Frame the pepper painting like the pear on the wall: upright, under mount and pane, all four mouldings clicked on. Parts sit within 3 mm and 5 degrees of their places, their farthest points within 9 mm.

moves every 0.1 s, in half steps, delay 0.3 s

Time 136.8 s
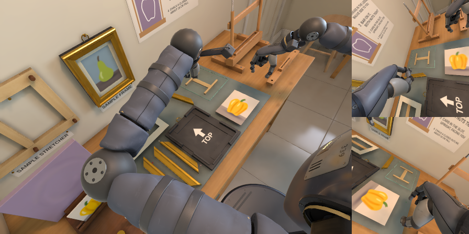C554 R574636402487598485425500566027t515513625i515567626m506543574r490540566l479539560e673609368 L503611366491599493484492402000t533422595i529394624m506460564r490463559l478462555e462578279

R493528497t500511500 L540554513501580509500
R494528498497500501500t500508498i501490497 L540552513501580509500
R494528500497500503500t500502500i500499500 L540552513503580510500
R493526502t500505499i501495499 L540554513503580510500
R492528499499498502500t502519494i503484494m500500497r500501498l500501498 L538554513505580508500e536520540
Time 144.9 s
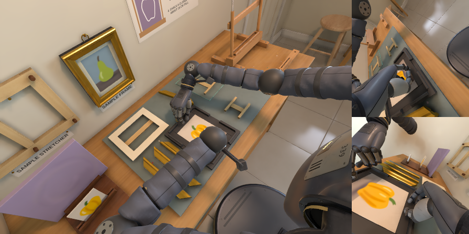C554 R492663366504594467436477427005t515532624i516561625m506544573r490540564l479539558e574620371 L514659324465594497440475424000t533422595i527391621m506460564r490463559l478462555e459604253

hold
hold
R500492500 L501494498
R500486500 L501486498
R497478501500502500500 L496478500499502502500
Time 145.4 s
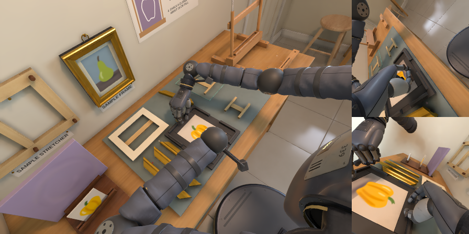C554 R491663366504595468436478427009t515530624i515564625m506544575r490540566l479539559e573619371 L515660324465594497440475424000t533422595i528390622m506460564r490463559l478462555e459604253

R494474504500506500500 L487474499497504503500
R483480515501516498500 L462476498493514506500
R470492527501530496500 L432484498489526511500
R457500535505544493500 L398488497486538518500
R451502539505554493500t501502500i500499500 L376486499484548524500
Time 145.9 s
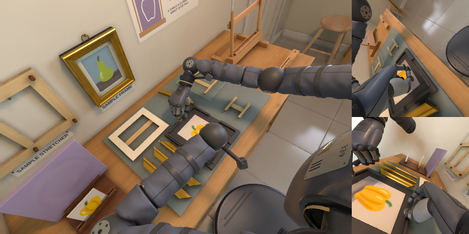C554 R489658368503595468432478430009t515530624i516564625m506544575r490540566l479539559e574618372 L511654324462593497437472428000t533422595i528390622m506460564r490463559l478462555e457600252

R451498539505560493500t501501500 L364486501485552528500
R454500536505562493500t500502500 L361486504487552529500
R457500528503562493500t499500500 L362486509490554531500
R461502524501562492500t499500500 L360488513496554533500e495470479
R463500518501562492500 L361490515500554534500
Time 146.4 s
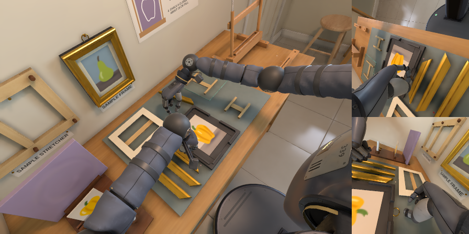C554 R477658378494596472406486470008t515531624i516563626m506544575r490540566l479539559e574618372 L478650324443582506422449464000t533422595i528390622m506460564r490463559l478462555e454588244

R464500510501562492500 L362490520502554533500
R465498502499562491500t501500500 L363490522507554533500
R465500495497560490500t501501500i500499500 L364490525509552531500
R465500491497558492500 L371494528513550528500
R468502488498554495500e469494475 L385496526514546525500
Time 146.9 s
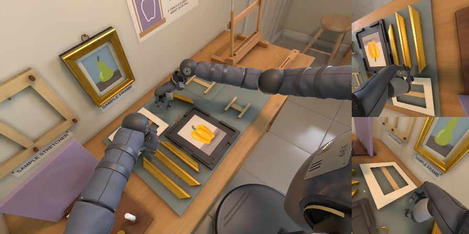C554 R466658382488597477404494527007t515531624i516563625m506544575r490540566l479539559e573620370 L440647330432563538432426500000t533422595i528390622m506460564r490463559l478462555e453583239

R476506489498540495500 L416504519512534518500
R487510491499524497500 L450508513508522512500
R495510496 L479508509
R501506498498504499500 L496504505501504503500
hold
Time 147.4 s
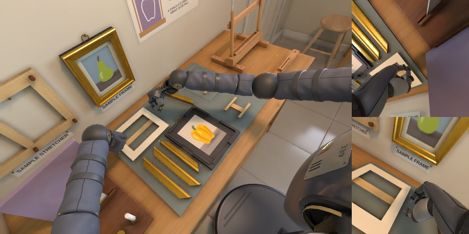C554 R459659380484597481422500563006t515532624i516562626m506544575r490540566l479539559e566619364 L413646337440545566450414513000t533422595i528390622m506460564r490463559l478462555e453585238

R500500500500500500500
hold
hold
R502504501 L502506501
R502510501 L502512501
R502522501 L500522500
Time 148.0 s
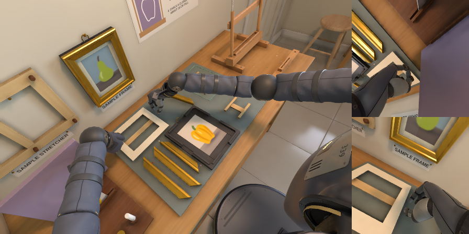C554 R459660380484597481423500564006t515532624i516562626m506544575r490540566l479539559e566619364 L413647337440544567451414513000t533422595i528390622m506460564r490463559l478462555e453586238

R501530498e500502500 L500528500
R499526497e500496504 L502526501
R497514497e498494506 L505516504
R492506493e493492502 L509506510e499496508
R490502488e490490498 L512500513
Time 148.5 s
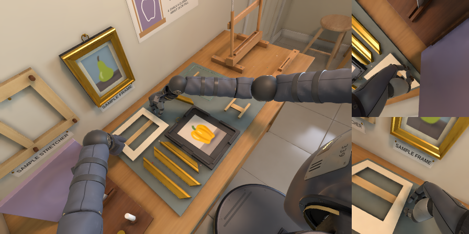C554 R459665380484597481423500564006t515532624i516562626m506544575r490540566l479539559e566619364 L413652338440544567451414513000t533422595i528390622m506460564r490463559l478462555e454588239

R492498488e492490499 L509498510
R495498492t500499500e495492502 L506500507
R496496494 L507496505
R496490494 L507490505
R498476495 L505476504i496499499
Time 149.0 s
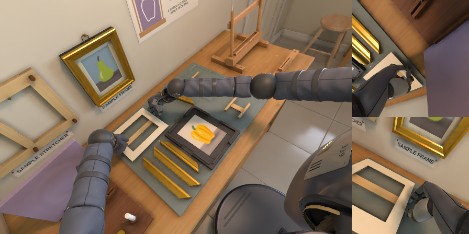C554 R457666378484597481424500565006t514532624i515562626m506544575r490540566l479539559e564617364 L414653339440544567452414514000t533422595i531391622m506460564r490463559l478462555e454588241

R498462495 L505464504
R500462496500496500500t502500501 L509462504501496496500
R505470498500490500500 L520470499501492496500i495500500
R512482502499480502500 L546482492500482496500i494501501
R521492508499468502500t503499500 L573492483497470492500
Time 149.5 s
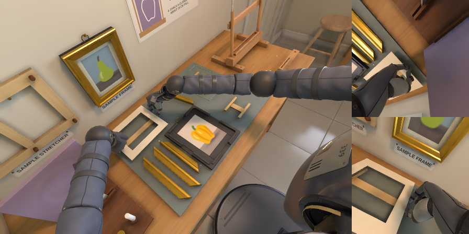C554 R457660378484597481423500564007t514531624i515562626m506544575r490540566l479539559e564615366 L415647339440545566451414514000t533422595i532390621m506460564r490463559l478462555e453585240

R526496510498458499500 L596498479498462489500i493501501
R529496509497452501500 L608500475498456489500i493500500
R528496504499450502500 L614500475497454486500
R529500498499450502500t503500500 L617500479499452485500i493499500e500500523
R526498493497448501500 L619500481501452485500
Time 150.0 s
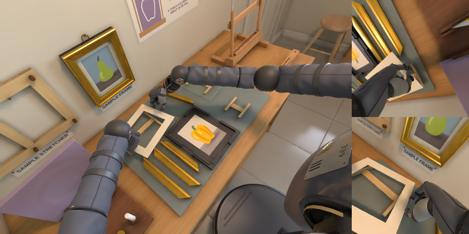C554 R463658381491597477408500539007t514531624i515562626m506544575r490540566l479539559e570614372 L433646332427551546444417503000t533422595i530391622m506460564r490463559l478462555e453584238

R525498490498448499500t504500500 L620500484501452485500
R525498484498448499500 L620500488503452486500i493500500
R527498480497448501500 L619500490503450486500
R528500477497448501500t504499500 L620500495505450487500i493500500
R528500472500448500500 L621500497507450488500
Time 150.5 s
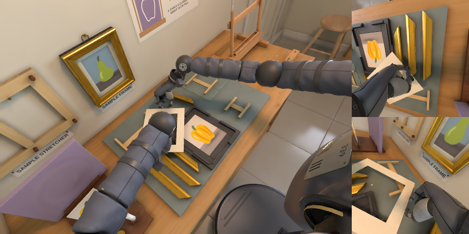C554 R471658382502597476400500494006t514532624i515562626m506544575r490540566l479539559e570612374 L464647325422561513438424480000t533422595i530390621m506460564r490463559l478462555e454586247

R530500467500448500500 L620500501509450488500e523528575
R533500464498450499500 L617500502509450488500i493501500e528528577
R537500461498450499500i500499499 L616502506511450489500
R537500459498450499500 L612502509510452491500i493501500
R537504461499456497500t505500501 L599504510509456493500i493500500
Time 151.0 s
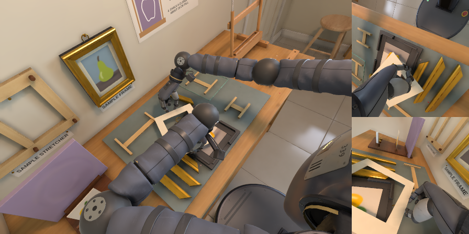C554 R480658376512597479413500451007t514531624i515562626m506544575r490540566l479539559e566609372 L497648321431570483444433452000t533422595i529390621m506460564r490463559l478462555e459593266

R530508467499464497500t503500500 L577508510510464495500
R519514479498476499500t501500500m500500499r500500499 L547512505507476498500
R509514488498488499500t501501500m500500498l500500499 L523512502504486500500
R505510493
Rr500501499 L499502502
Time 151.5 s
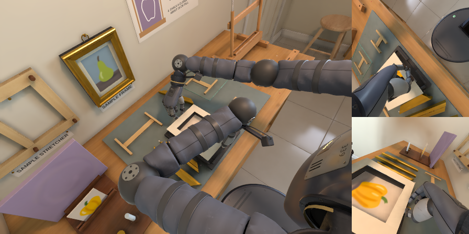C554 R487659369518597484435500424007t515531624i515562625m506544575r490540566l479539559e564609370 L521650322444576467458439433000t533422595i527390621m506460564r490463559l478462555e469602281

hold
Li497501501
Li498501501
R503504499 L495504502
R502508501500500500500 L495508502i499500500
R502514501 L496514500502500501500i499499500
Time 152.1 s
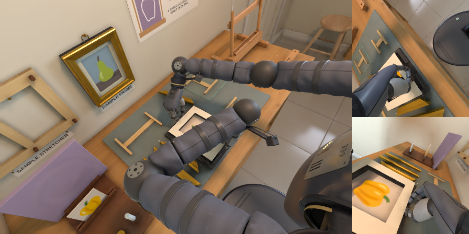C554 R487660368519597484436500423006t514532624i515562625m507544573r490541565l478539558e564609370 L522651322445576467459440431000t533422595i526390622m506460564r490463559l478462555e470603282

R502518501 L497518501i500499500
R503516499t501500500 L498514499i500499500
R501510498 L498510499i500501500
R500504500 Li499502500
L501502498i499502500
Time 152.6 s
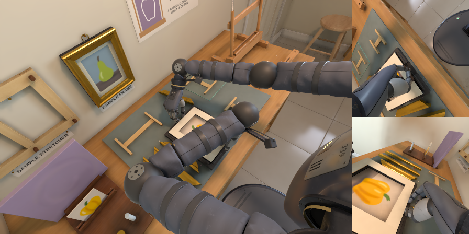C554 R487664369519597484436500424006t515532624i515562625m507544573r490541565l478539558e563610369 L522655322445577467458441431000t533422595i528389622m506460564r490463559l478462555e470605281

R497500501 L503500497i499500499
L503500497i500499499
R499500502 L503500497
R499500502 Li501500500
R496500505i500501501 L503500497
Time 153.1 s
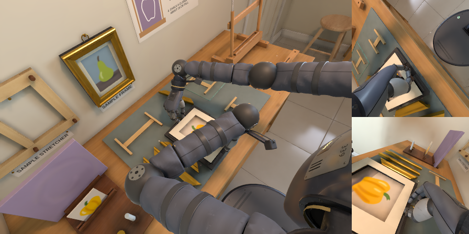C554 R487664369519597484436500423006t515532624i515561625m507544573r490541565l478539558e562609368 L523655322445577467459441431000t533422595i527391621m506460564r490463559l478462555e470605281

R493498506t500499500i500502501m500500501r500500501l501500501e489482500 L504500495
Rt500498500 L503500497
hold
hold
hold
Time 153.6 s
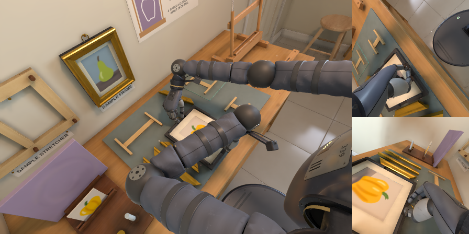C554 R486664370519597484436500423007t515531624i516563626m507544573r490541565l479539559e561607368 L523656321445577467459441431000t533422595i528390621m506460564r490463559l478462555e470606281

R497492501 L501490498
R497480503 L503480497e499484508
R494462504 L506462496e495454519
R493450506 L508450495e491432524
R496456505 L507456494e495442519
R497472503 L504472495e498460512
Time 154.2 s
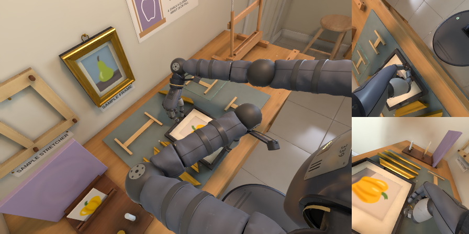C554 R486661370519597484436500423009t515530624i516563626m507544574r490541566l479539559e560605369 L524653321445577467459441431000t533422595i528390621m506460564r490463559l478462555e470601283

R499488502 L501488498
L500496500
R500500500
hold
hold
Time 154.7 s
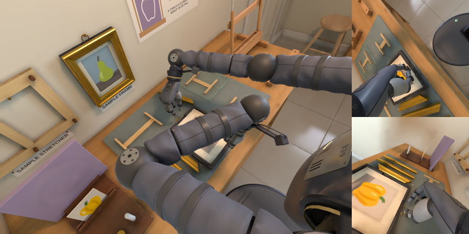C554 R485653371519597484436500423009t515530624i516563626m507544574r490541566l479539559e560602370 L525644320445577467459441431000t533422595i528391621m506460564r490463559l478462555e469592286

Lt500506508i498500501m500500501
Lt497528524i494501502m500499504r500499501
Lt491556531i491503503m500498507r500499503l500500501
Lt488572522i492504502m501499506r500498506l501500502
Lt486561507i493504501m501498507l501499504
Lt490540497m500498505
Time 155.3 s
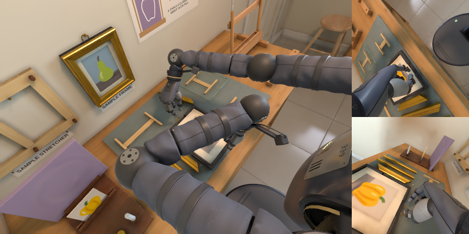C554 R484653371519597484436500423009t515530624i516563626m507544574r490541566l479539559e560602370 L525644320445577467459441431007t530447617i523391623m506459567r490462560l478462555e469592286

Lt494520496m500498503
Lr500499501
Lt499503499i499497499r500499501l500499501
Rt502501500i499503500m500500501
Rt522510498i499521501m499499510r499500502l500500501
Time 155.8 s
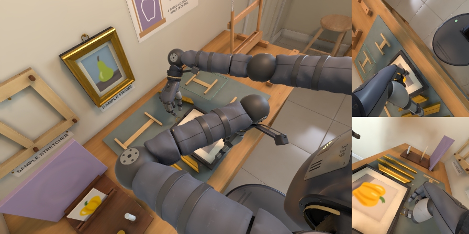C554 R484653371519597484436500423009t515530624i516563626m507544574r490541566l479539559e560602370 L525644320445577467459441431069t515511623i516397625m506457574r490460565l479461559e469592286

Rt544528488i502549494m497519540r499502525l500500512
Rt548545472i508566480m495568549r495536552l494514536
Rt527555459i507555474m496600522r493589539l484552541
Rt498550460i508529481m501590487r494596509l480577517
Rt488531475i506510491l484565493
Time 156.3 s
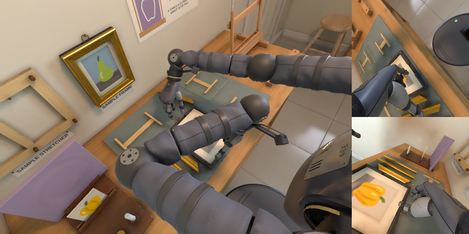C554 R484653371519597484436500423018t558554614i517610621m504562615r489543594l479539575e560602370 L525644320445577467459441431072t515512623i515394624m506456574r490460566l478461559e469592286

Rt493513488i504502498m502514489r500517491l494531486
Rt497500501i503495505m500487510l499507494
Rt495490512i502486512m500430521r502464516l503485509
Rt487483517i503481514m501395488r505415499l511443510
Rt478482514i502480513m501412450r507407457l518423479
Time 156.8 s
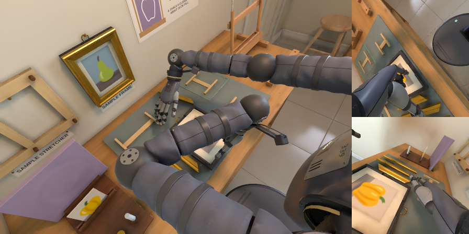C554 R484653371519597484436500423026t559602575i526638603m504648607r483636606l459616591e560602370 L525644320445577467459441431072t515512623i515394624m506456574r490460566l478461559e469592286

Rt480486508i501485508m501458441r505440442l515441456
Rt487493503i500490505l510477456
Rt496496501l503498481
Rt499497501m500500497r500501494l501500495
R502500501500502500500t500498500r500501495l500501497 L499500502500498500500t500494502i500506502
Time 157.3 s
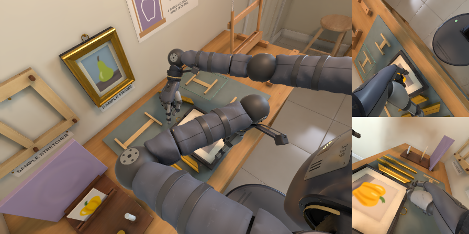C554 R484653371519597484436500423000t534581594i529612620m505540567r490536566l477537562e560602370 L525644320445577467459441431072t515512623i515394624m506456574r490460566l478461559e469592286

R505500504501506498500m500500499 L497500507501496498500t500488502i500511502
R513500516503516497500 L493502523501490496500t500489501i500512501
R526500532508532497500 L485504546504478491500t500489500i500511500
R540500547510546495500 L478508569506466483500t500491499i500510499
R550498560513558494500 L472510584508458479500t500490500i500511500
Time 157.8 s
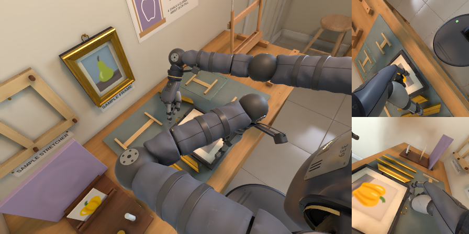C554 R486653373519597484431502427000t533578594i529610621m505540564r490537559l478538555e563604372 L524645322447578466461442429056t515502625i515405626m506456574r490460566l478461559e469592285

R554498566514566492500 L469510591512454479500t500488500i500512500
R556498566512568490500 L468510595516454480500t500488500i500513500
R554498566509568487500e577498534 L468510595518452481500t500490500i500512500
R553498568508568486500 L469512593518452481500t500491500i500512500
R553498570506568485500 L467512592519452484500t500491500i500511500e513514511
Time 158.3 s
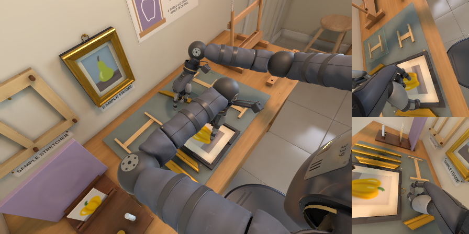C554 R499653389517597486404513474000t533578594i529610621m505540564r490537559l478538555e588612385 L518647344477588458482454413031t515486625i515423625m506456574r490460566l478461559e469597285

R553500568505568482500 L469512593523452485500t500490500i500505500e516512515
R555500568503568482500 L469512593524452488500t500496500
R554498570500568483500 L470512589525452490500t500500499i500503500m500500499
R554498570498566482500 L472512590526452493500t500495500i500503500m499500500
R554498570496566481500 L472512590526452493500t500498500i500502500m500500499
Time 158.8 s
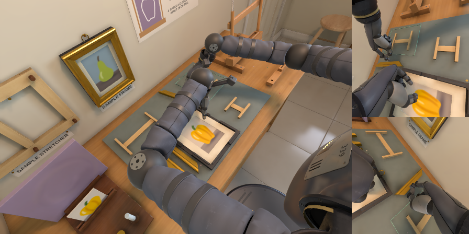C554 R513653407521595479411527536000t533578594i529610621m505540564r490537559l478538555e602609391 L510651369507595471518470406012t515473625i515435626m506456574r490460566l478461559e474601288

R556498571496568483500 L474512591526452495500t500499500m500500501
R556498571493568484500 L474512591527452497500t500498500
R553500568491564486500 L477512588527454502500e546504541
R549500562492558488500 L481512578525458503500e546492543
R539500549493546491500 L484512563520466503500e541484539
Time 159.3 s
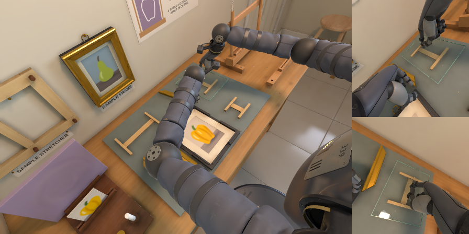C554 R528652426516591462454541579000t533578594i529610621m505540564r490537559l478538555e606606393 L503655394520598499556488418009t515471624i515438626m506457574r490460566l478461559e483606296

R525502529496530494500 L491510541514478503500e528484528
R512502513499514497500 L497510520508490501500e515490517
L497508507504496501500e506494507
R500500500500500500500 L499506502e502494505
hold
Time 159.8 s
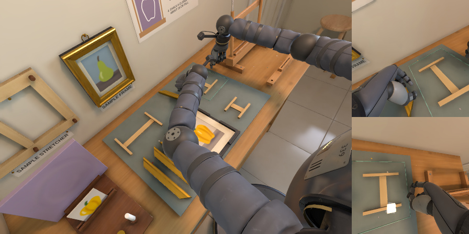C554 R537653436507588453488548587000t533578594i529610621m505540564r490537559l478538555e605603394 L499658409517597518576499435007t516469624i515438626m506457575r490460566l478461559e492603305

L500502500
hold
L501500498
hold
hold
R500506500 L500506500
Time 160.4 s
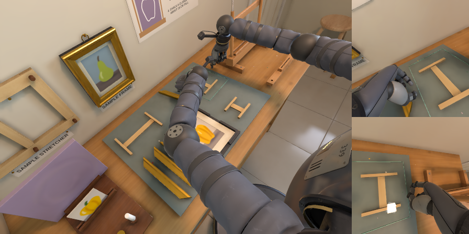C554 R537653436507588452488548587000t533578594i529610621m505540564r490537559l478538555e605603394 L499659410516597519576500435007t516469624i515438626m506457575r490460566l478461559e492602305

R500512500 L500512500
R500524500 L500524500
R498530499 L500532500
R499528497 L502526501
R497518497 L503516503
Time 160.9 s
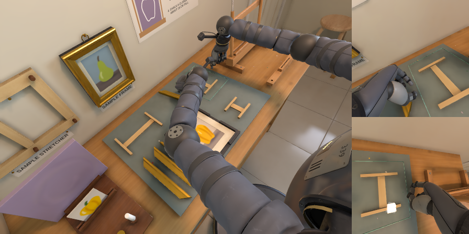C554 R537655436507588452488548587000t533578594i529610621m505540564r490537558l478538555e604604393 L499661410516597519576500435007t516469624i515438626m506457575r490460566l478461559e493603305

R495506492 L508506507
R491500486 L513502511
R492500488 L509500510
R492500493 L508498507
R493496495i502496501 L506496507
